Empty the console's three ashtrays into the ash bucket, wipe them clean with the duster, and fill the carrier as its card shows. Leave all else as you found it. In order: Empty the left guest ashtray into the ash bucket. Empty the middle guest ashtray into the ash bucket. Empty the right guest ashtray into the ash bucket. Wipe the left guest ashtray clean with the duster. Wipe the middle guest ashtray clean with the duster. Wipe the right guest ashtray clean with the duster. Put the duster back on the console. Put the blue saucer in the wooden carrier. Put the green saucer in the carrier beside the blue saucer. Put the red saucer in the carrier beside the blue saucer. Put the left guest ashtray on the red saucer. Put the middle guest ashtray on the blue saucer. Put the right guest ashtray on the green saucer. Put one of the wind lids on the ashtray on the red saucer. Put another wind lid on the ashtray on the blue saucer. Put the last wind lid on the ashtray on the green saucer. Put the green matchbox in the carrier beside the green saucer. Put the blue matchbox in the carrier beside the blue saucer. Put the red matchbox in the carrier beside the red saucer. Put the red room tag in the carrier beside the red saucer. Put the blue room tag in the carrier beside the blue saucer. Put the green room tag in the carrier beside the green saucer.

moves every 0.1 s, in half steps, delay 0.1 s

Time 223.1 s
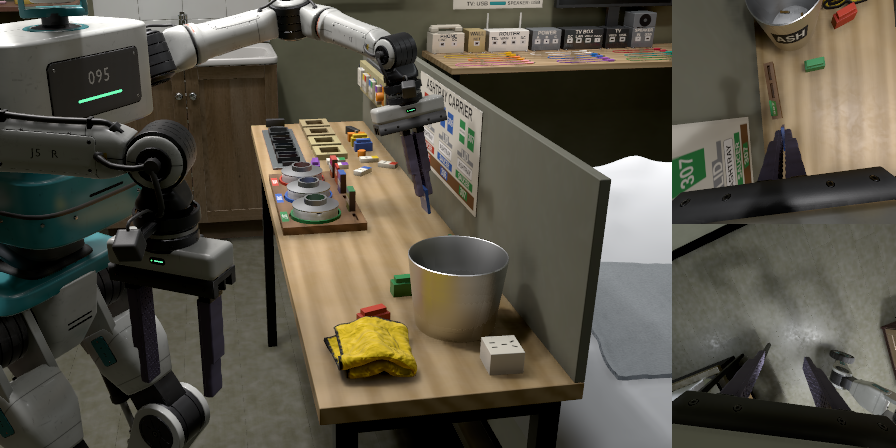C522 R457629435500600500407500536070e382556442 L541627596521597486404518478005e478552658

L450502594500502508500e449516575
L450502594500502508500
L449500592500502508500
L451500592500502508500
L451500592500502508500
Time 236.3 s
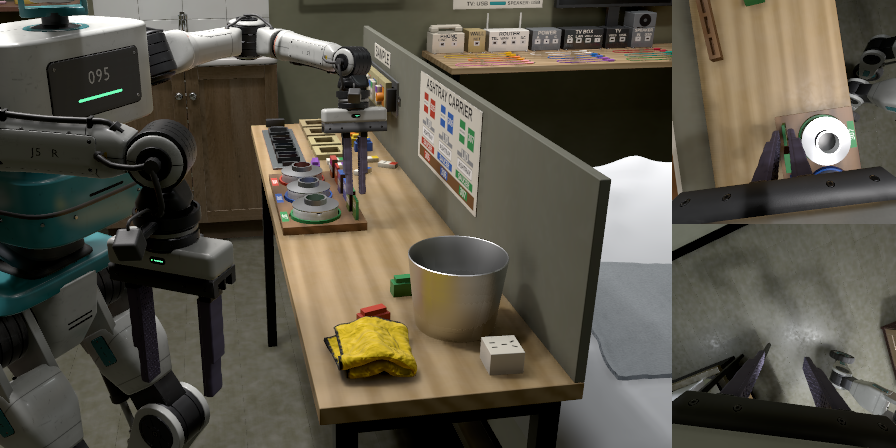C522 R457629435500600500407500536070e382556442 L511637631503598483401500484016e450568689

L500414500500500500540
L500422500500500500523
L500442500
L500462500
L500480500
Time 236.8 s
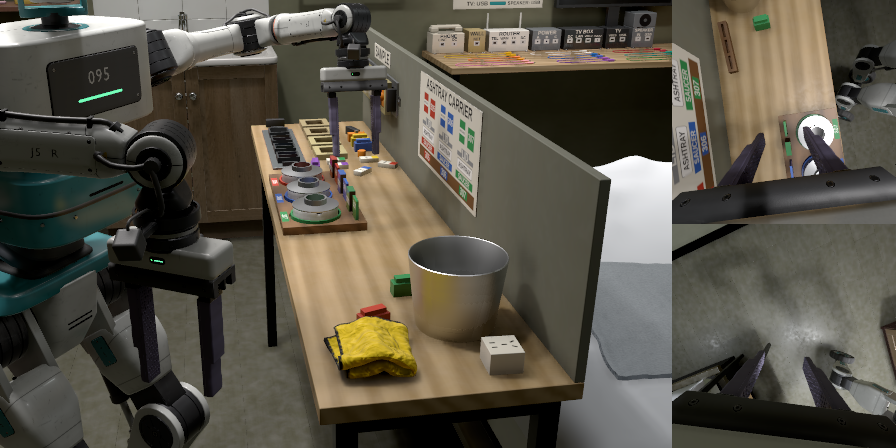C522 R457629435500600500407500536070e382556442 L511618631503598483401501484070e451566689

hold
L500500500
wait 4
R500500500500500500540 L500500500500500500540
R500500500500500500540 L500500500500500500540
R500500500500500500540 L500500500500500500540
R500500500500500500540 L500500500500500500540
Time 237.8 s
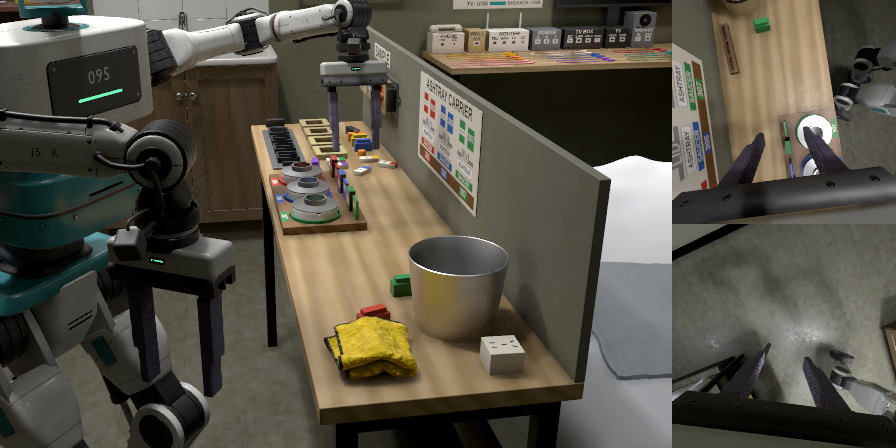C522 R457629435500600500407500536070e382556442 L511616631503598483401500484070e452565689

R500500500500500500540 L500500500500500500540
R500500500500500500540 L500500500500500500530
R500500500500500500520
hold
hold
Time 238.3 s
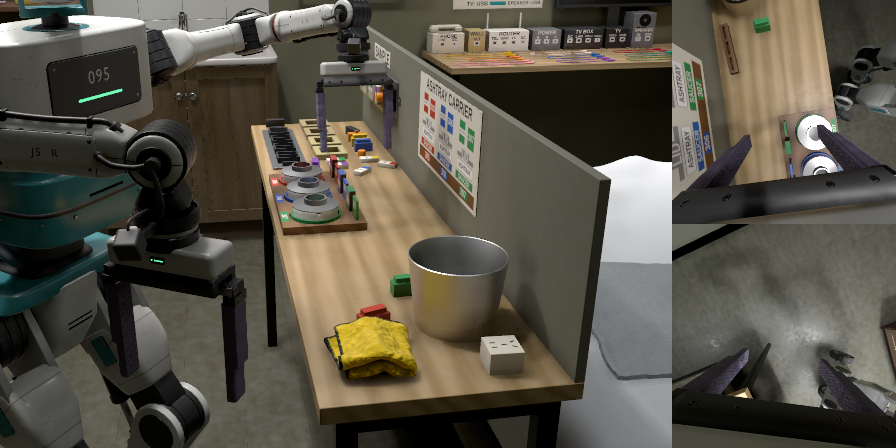C522 R457629435500600500407500536128e382556442 L511616631503598483401500484128e452565689

hold
hold
hold
hold
hold
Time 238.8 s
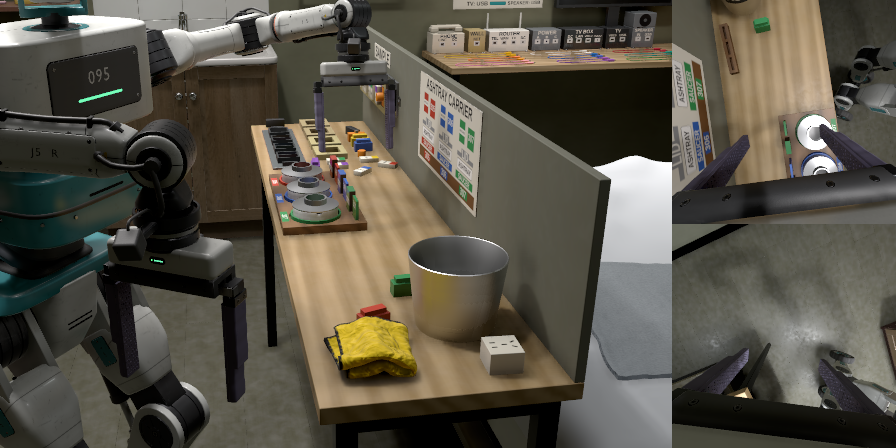C522 R457629435500600500407500536128e382556442 L511616631503598483401500484128e452565689

hold
hold
hold
hold
hold
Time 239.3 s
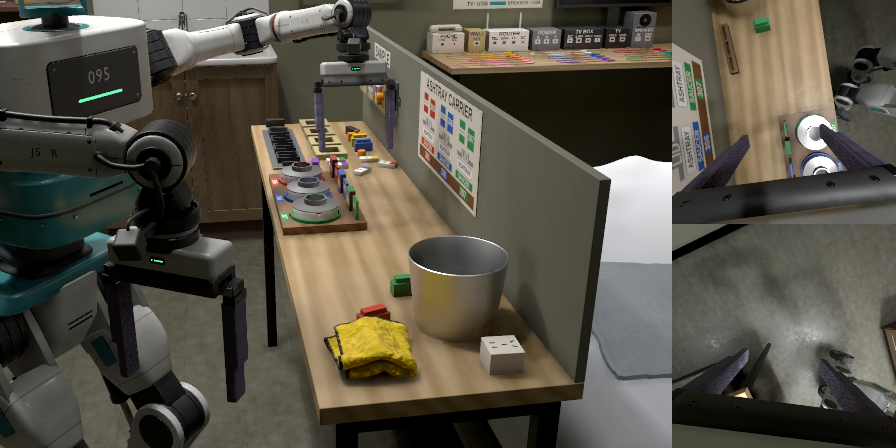C522 R457629435500600500407500536128e382556442 L511616631503598483401500484128e452565689

done
